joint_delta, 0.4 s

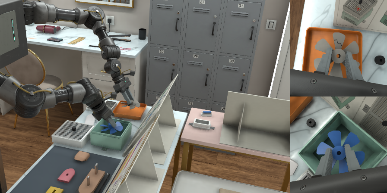R joints 57 1 -72 66 -52 -33 -108, 591 104 93, 31 43 -85, 82 -57 0, 27. L joints 81 52 -122 94 -22 -25 -64, 592 392 77, 52 -5 -85, -10 -99 0, 29. Torso joints 905. Camera 1084 -1203 917, -22 87 -44, 96 27 5

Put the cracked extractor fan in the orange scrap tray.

R500499500499500500500473 L492497500492509500496471
